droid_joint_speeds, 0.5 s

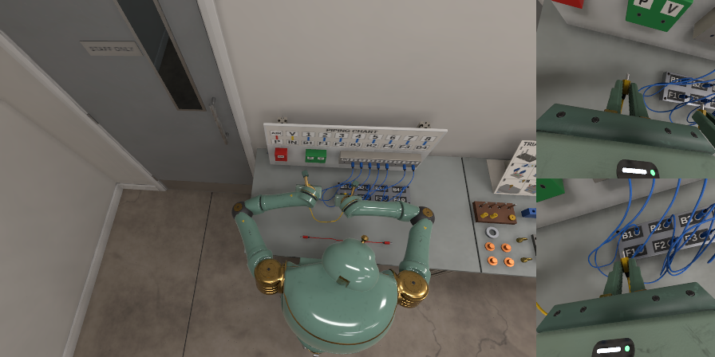R joints 81 24 -79 120 91 -128 -46, 474 -60 153, 53 -1 -85, -2 -100 1, 13. L joints 77 33 -70 122 88 -124 -62, 503 113 173, 55 -1 -83, -2 -100 0, 13. Torso joints 322. Base. Camera -44 139 1520, 39 11 -91, 9 -99 -8

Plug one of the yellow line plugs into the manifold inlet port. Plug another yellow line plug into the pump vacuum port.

[-0.05, -0.16, 0.22, -0.76, -0.36, 0.47, -0.87, 1.00, 0.00, 0.00, 0.00, 0.00, 0.00, 0.00, 0.00, 1.00, 0.000, 0.000, 0.000, 0.000]
